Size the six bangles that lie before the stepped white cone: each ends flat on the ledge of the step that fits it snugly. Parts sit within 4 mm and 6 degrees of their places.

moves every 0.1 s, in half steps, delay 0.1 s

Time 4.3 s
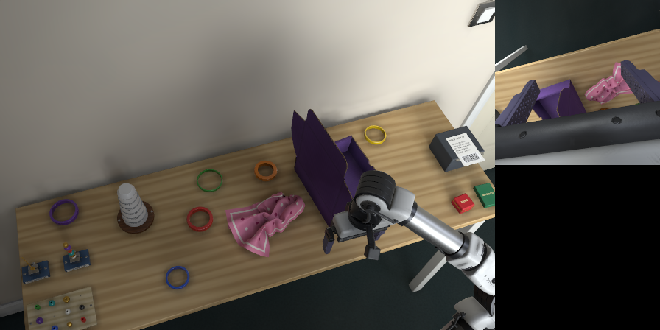C557 R561757364499600499404499471110e632741329

hold
B505502500
B517507500
B532513499
B544518499
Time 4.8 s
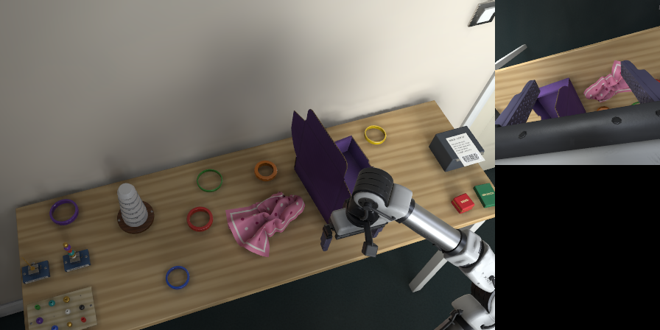C557 R559757367499600500404499471110e631741331

B548519499
B545518499
B535514499
B520508500
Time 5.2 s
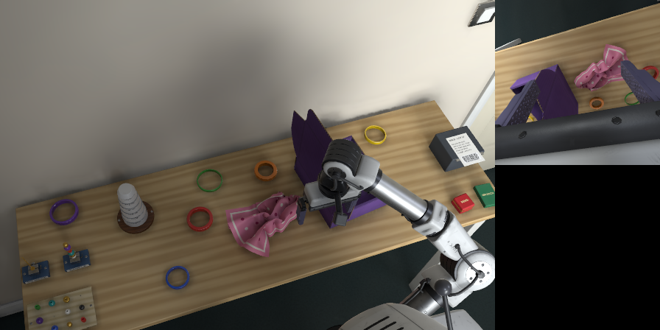C557 R546758384500600499404499472110e619741346

hold
hold
hold
hold
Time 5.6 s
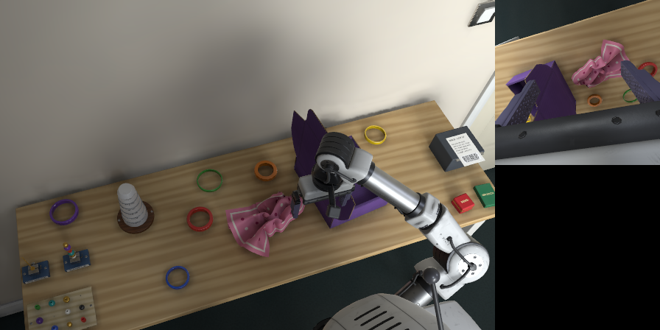C557 R545757386499600499404499472110e615741351

hold
hold
R496500502
R476508514
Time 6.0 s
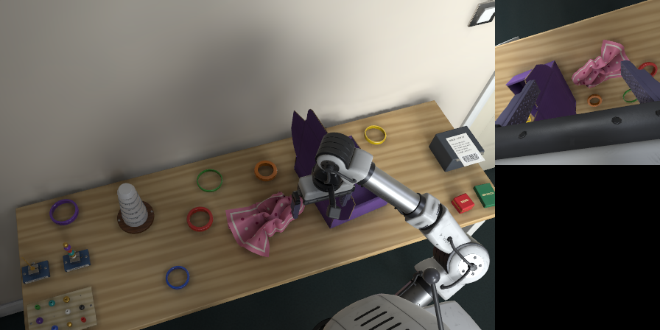C557 R545757386499600499404499472110e615741350

R451514529500502500500
R424516540497508499500
R406512545496518500491
R402508545494534500500e419470555
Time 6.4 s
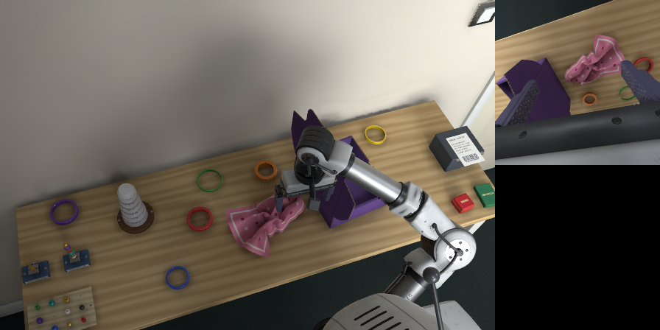C557 R533760392500600498403499475110e609739357

R405504542491548499500e419484560
R415504535489556500500e425506564
R426504531487560501500e437510552
R435502527486560503500e448518543
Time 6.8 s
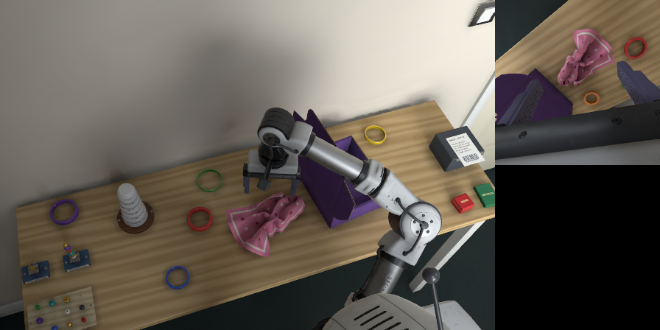C557 R515761400499600491400500509101e592735369

R440500523487558505500e457510531
R442502522488558507500e463506522
R443500524490558506500e467514525
R441500524490558508500e471516523
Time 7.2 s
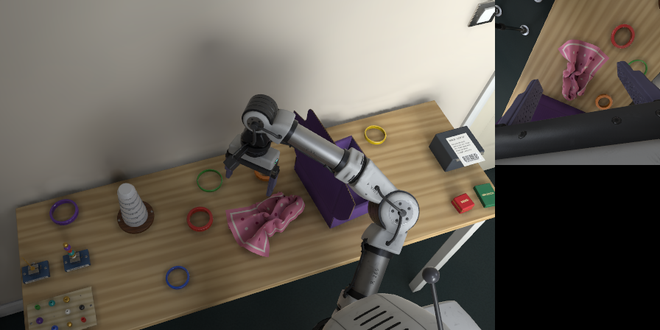C557 R502761405490598483413500550101e582737376

R440502527489558511500e473518524
R440502527490560513500e478520520
R440502527492560512500e477526523
R439502530494558511500e478524520
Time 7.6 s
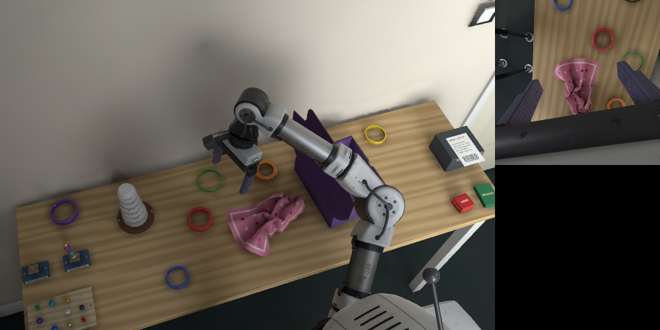C557 R490761411476596483441500581101e576741381

R437500530495558513500e477526523
R438500532497558514500e483520516
R438502534497560514500e481522517
R438502534499560513500e477516514
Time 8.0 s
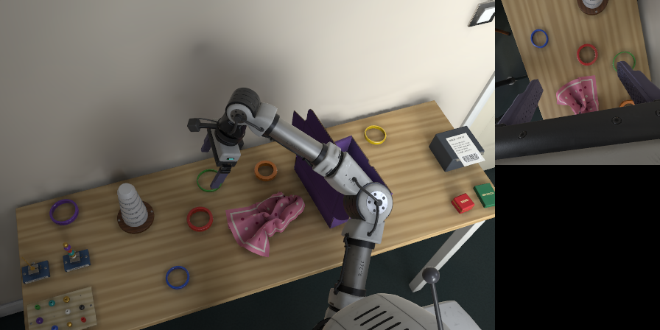C557 R477761417463592493479499598101e571746385

R437504537500558515500e476520514
R438504539502558514500e475516513
R439504540503560514500e472506510
R439506540505560513500e465508510
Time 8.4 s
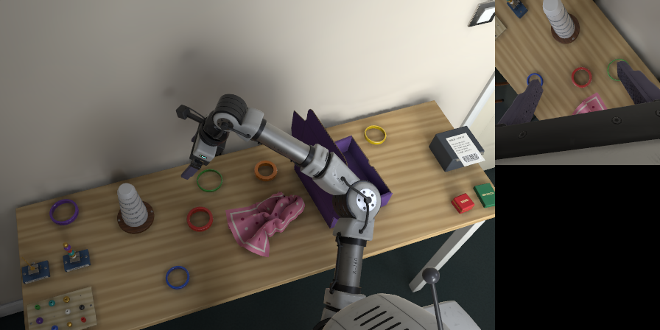C557 R464762425454588510521500598101e566749388

R440510542508558514500e462504507
R442514548508558514500e457506507
R447518550509560511500e451506507
R454530551511560511500e452504505
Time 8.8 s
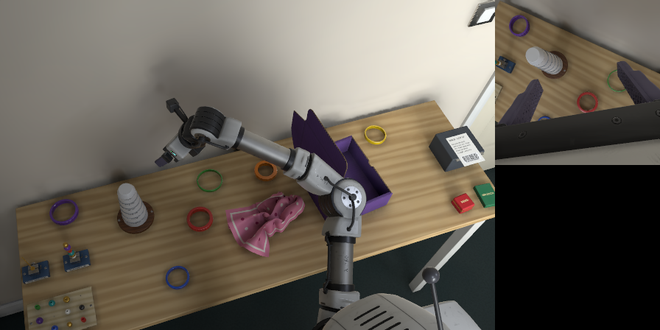C557 R452765434455583533559500581101e558750390

R465542551513560510500e459498500
R486554549513560510500e470498500
R505562543514560507500e479518507
R523568536515560505500e481532512
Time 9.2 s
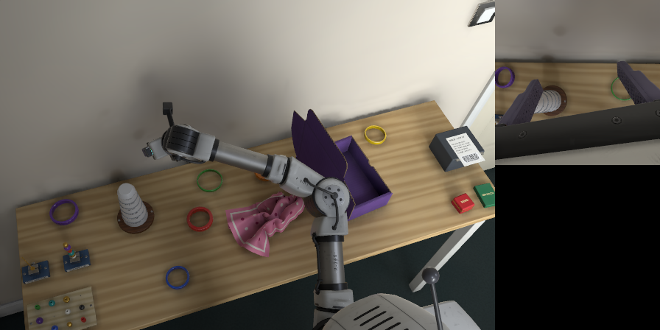C557 R446774445469577555587500549101e549751390

R533572527515560505500e482528509
R541572522514560503500e483520505
R546572518514558503500
R552578515513558501500
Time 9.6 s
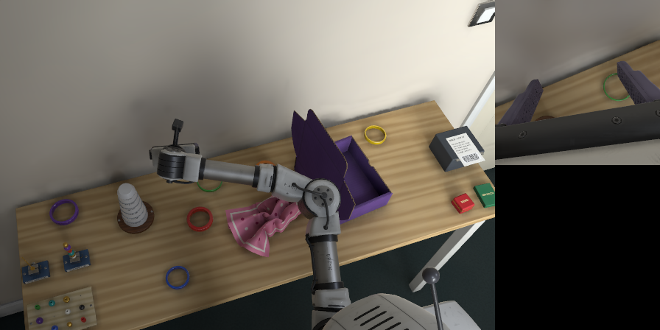C557 R453789450494570571600500509101e545756392

R555586514514558498500
R557592513512552497500e472526505
R557598513510544498500e483532507
R555598512507530497500
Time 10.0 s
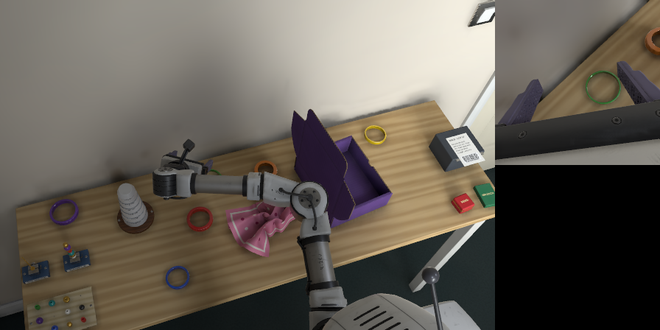C557 R465807453523564574596500471101e540762393

R547598513504518498500
R533582512502510499500
R519562509
R508534503
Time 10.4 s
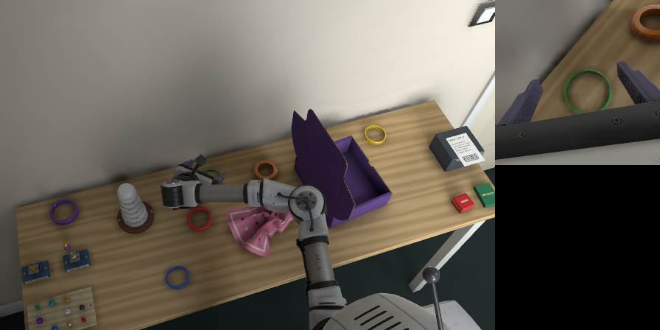C557 R474826455532561572591500459101e541771395

hold
R500500500
hold
R500504500
R501522497
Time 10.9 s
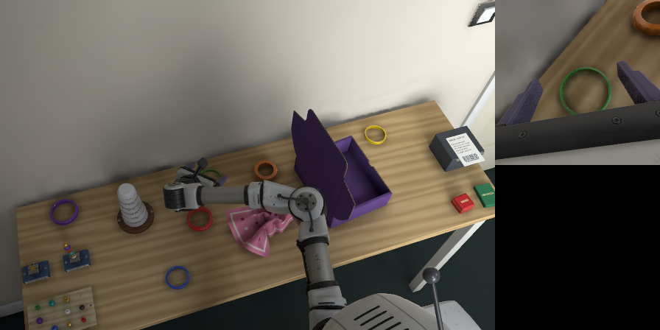C557 R474828456532561572591500459101e541773396

R503542497
R504546498
R503536501
R501524502
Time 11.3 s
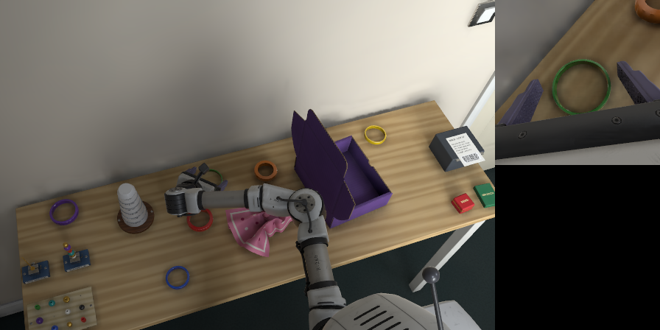C557 R475836455532561572591500459101e541776396

R501514502500500500469
R501506502
hold
R501502502
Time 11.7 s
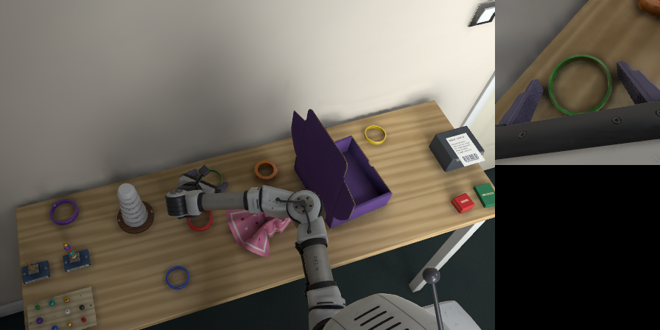C557 R475838456532561572591500459096e540778396

hold
hold
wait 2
R497476499
R494446496
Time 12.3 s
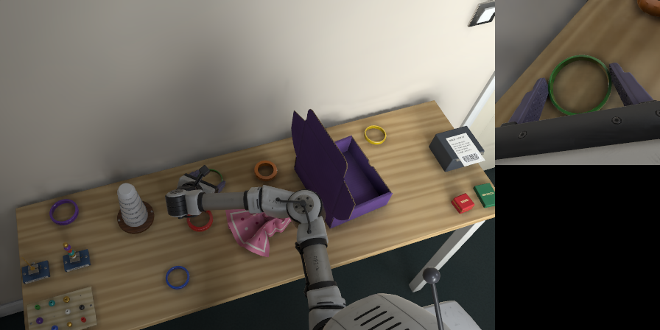C557 R475838456532561572591500459082e540778396

R483418490500496500500
R471408482500492500500
R456404473504486498500
R445408466506480498500
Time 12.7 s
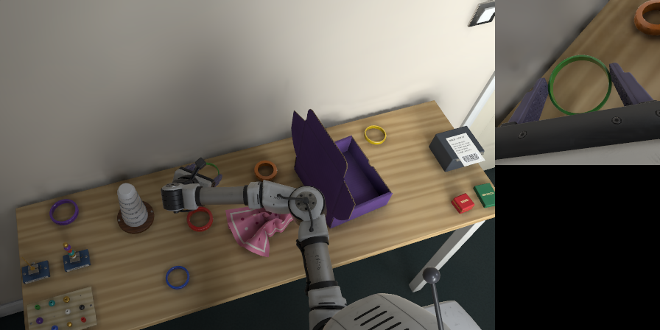C557 R472824454530561573592500462082e540771395

R436414461506474498500
R432420461506472498500
R429424458506472498500
R428426456506474500500
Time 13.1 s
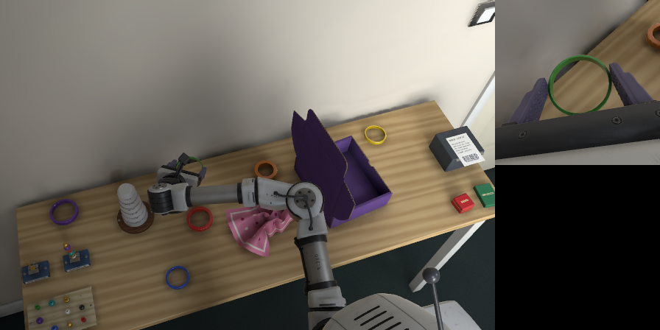C557 R459806446518558579597500478082e537761393

R424430453506474500500
R419436451506474500500
R414446449506474500500
R411460446506476500500
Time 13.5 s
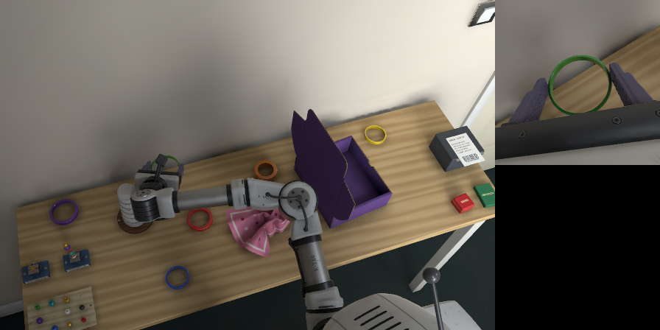C557 R443791437503554584600500496082e531754389

R411482446504480500500
R413502447503486501500
R432514457
R452516468
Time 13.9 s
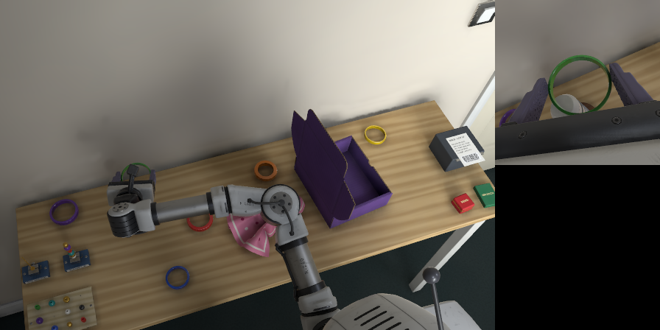C557 R425787426491552585599499510082e519753386

R476510484
hold
R500502500
hold
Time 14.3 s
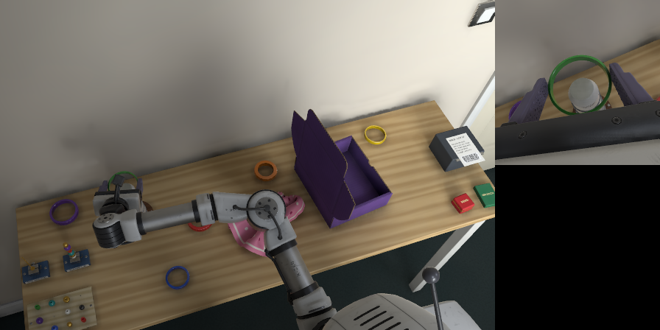C557 R419789422491551585599500511082e513755383

hold
hold
R500520504
R498542510
R498566510
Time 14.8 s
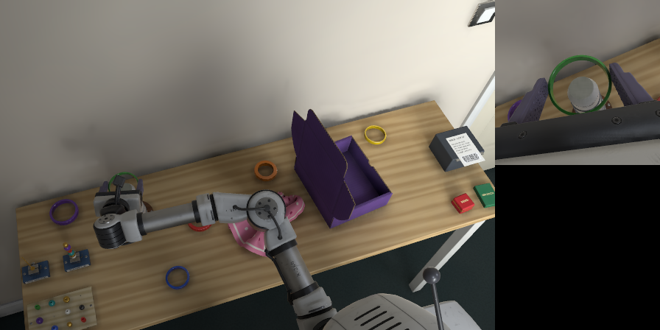C557 R419792422491552585599500511082e513755384

R499574503
R500580500
R500582500
R498582501
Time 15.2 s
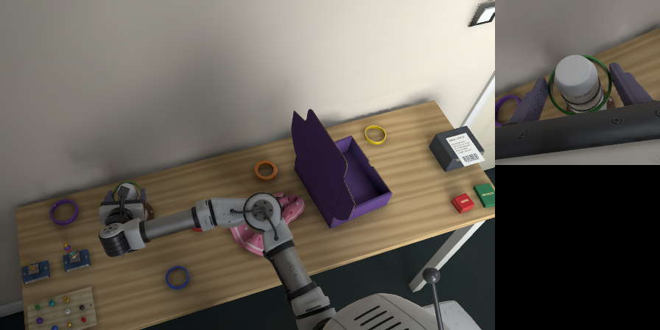C557 R418807423491552585599500511082e512763386

R498580501
R500568500e492528501
R500554500
R501538497
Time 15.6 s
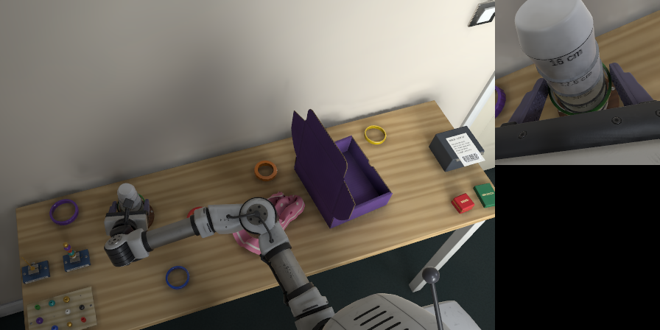C557 R418822423491552585599500511082e510770387

R501528497
R501518497
R500514500
R499510503
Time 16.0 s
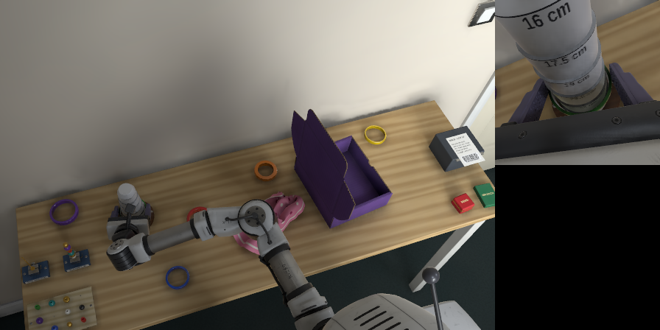C557 R418828423491552585599500511082e509773387

R499506507
R499508507491500499500
R500514506482500499500
R501518502482500499500
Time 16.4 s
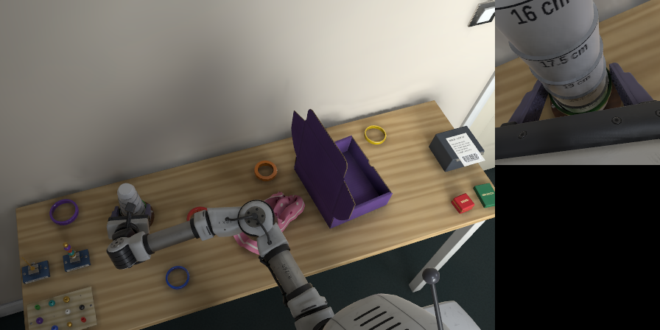C557 R418829424491555583599500511082e509774387

R502524499488500498500
R502532499
R500534500
R499524503498500501500
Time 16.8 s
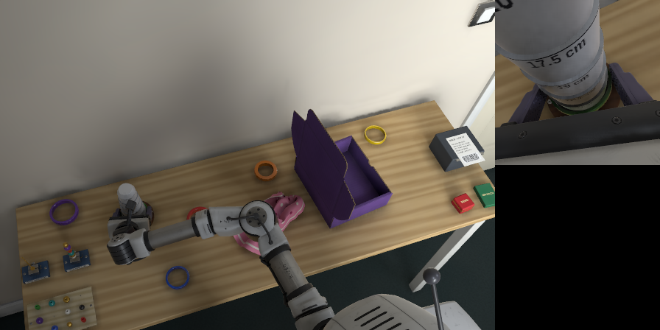C557 R418832423491560579599500511082e510776387

R499524503
hold
hold
hold
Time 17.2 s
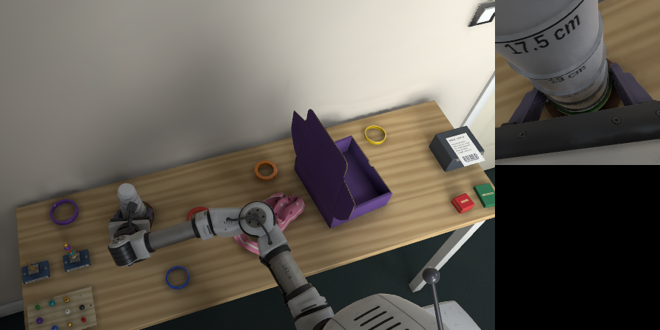C557 R419835423491561579599500511082e510778387

R500500500
hold
hold
hold
R500500500500500500519
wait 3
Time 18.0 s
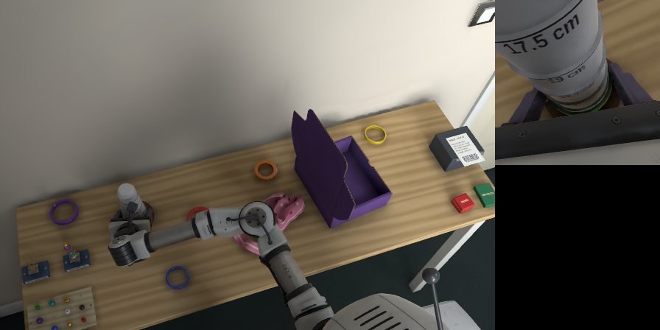C557 R419835423491561579599500511082e510778387

hold
hold
hold
hold
R501494476
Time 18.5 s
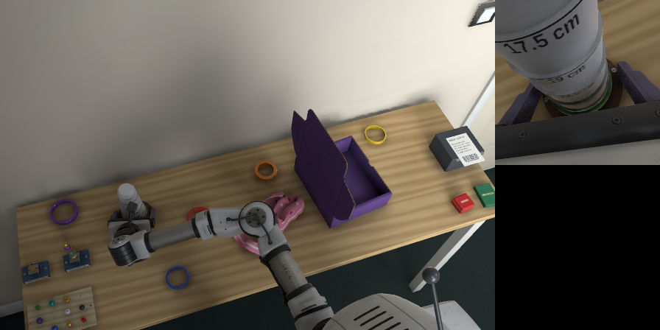C557 R419835423491561579599500511101e510778387

R500484452500500500503
R494462429500496500500
R487444421500492500500
R475428424502486499500
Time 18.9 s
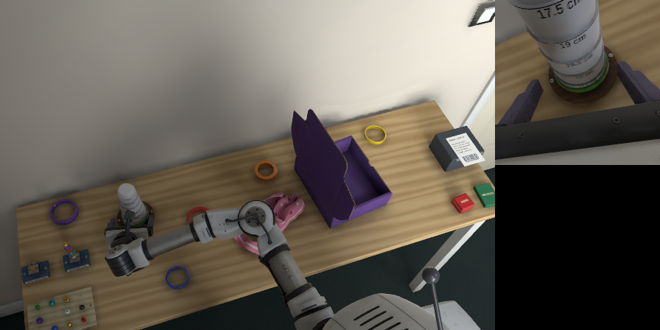C557 R418830412490561578599500513102e509775387

R463418437502480499500
R451412455503474501500
R443410472503470501500
R432414491503466501500
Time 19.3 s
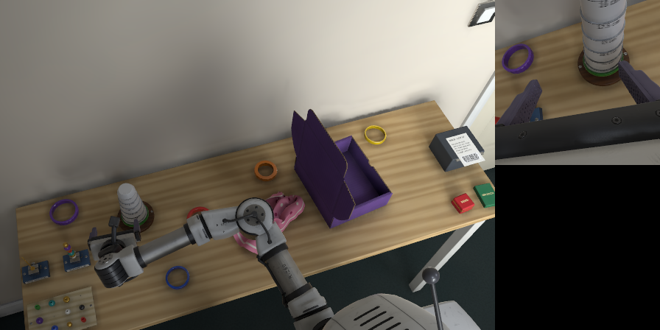C557 R410813401477560577596500528104e507767384

R422422511504466500500
R414444533503466503500
R411466552503466503500
R413492566503464503500
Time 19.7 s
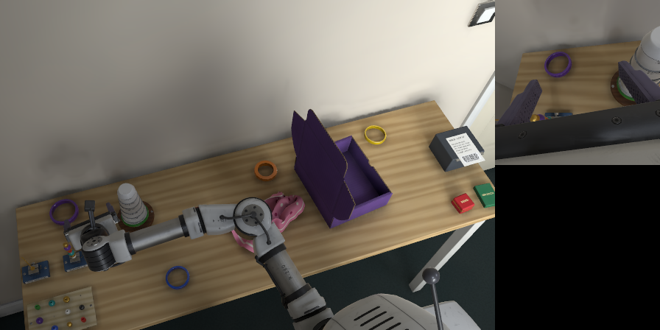C557 R393799404459558571587500550104e505762382

R414512570503464503500
R421534571503464503500
R425550565503462503500
R436572550503464503500
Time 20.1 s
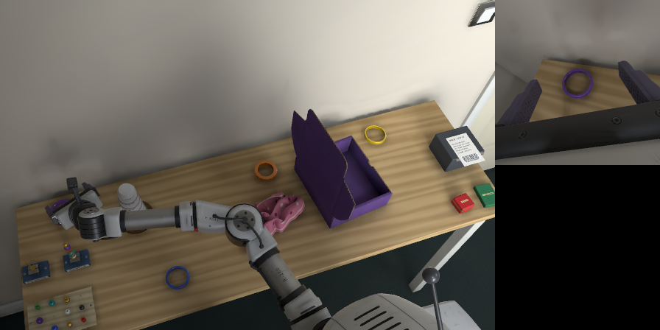C557 R376802418442556559571500570104e500768380

R448590532503468503500
R463604515503478503500
R474604504502486504500
R483588501501492502500
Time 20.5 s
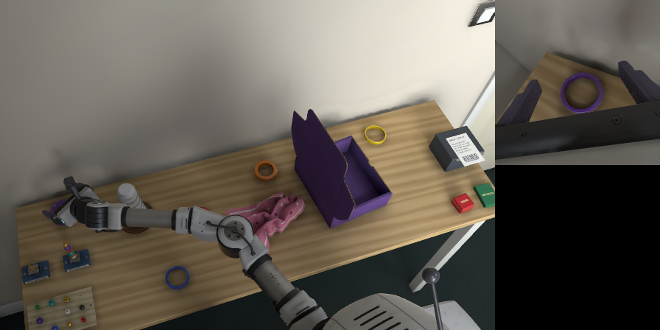C557 R366819423430553548556500583104e495781379

R491564504
R496534502
hold
hold
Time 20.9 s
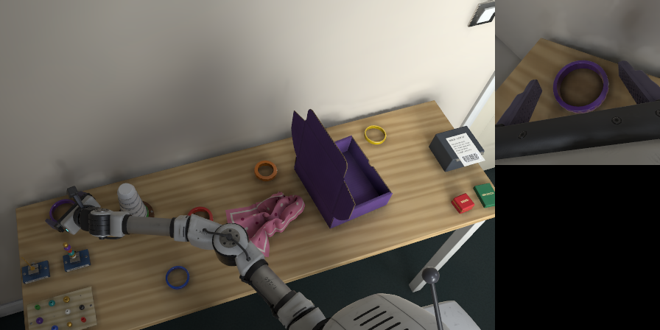C557 R364830424429553546554500584104e493789377

hold
R493516503
R485530506
R485534506
R491524504
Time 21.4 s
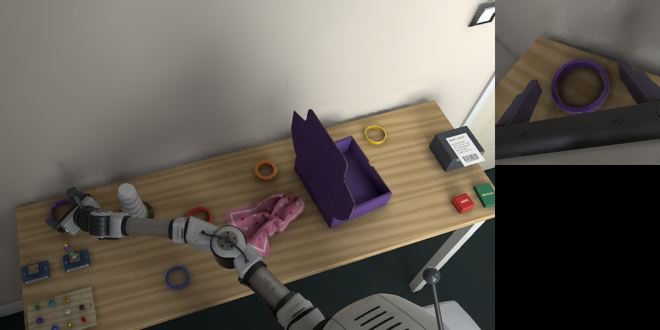C557 R363833424429553546554500584104e491791375

R496516502
R498512501500500500468
hold
hold
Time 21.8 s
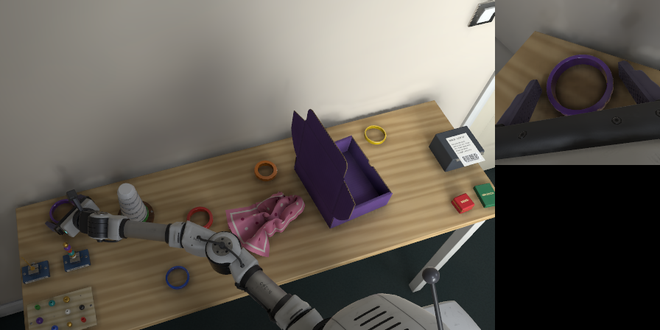C557 R361837425429553546554500584104e489793373

hold
hold
R498500501
hold
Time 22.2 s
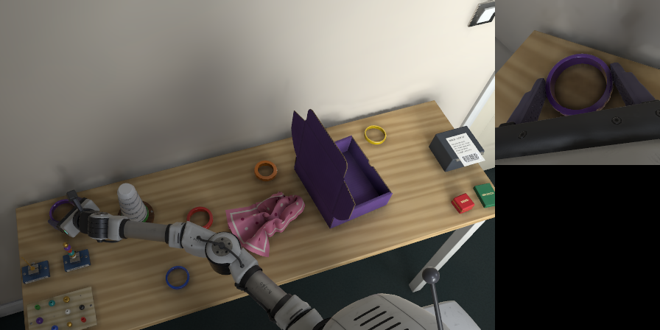C557 R361837425429553546554500584085e489793373

hold
hold
R504474498
R506444500
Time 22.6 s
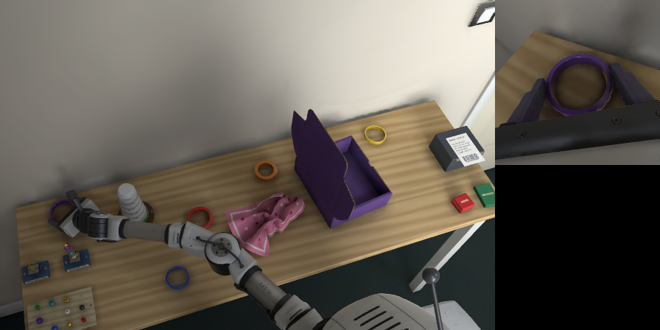C557 R361837425429553546554500584085e488793372

R517414499500502500500
R528402499500506500500
R539396499501516502500e537428528
R548396500502524504500
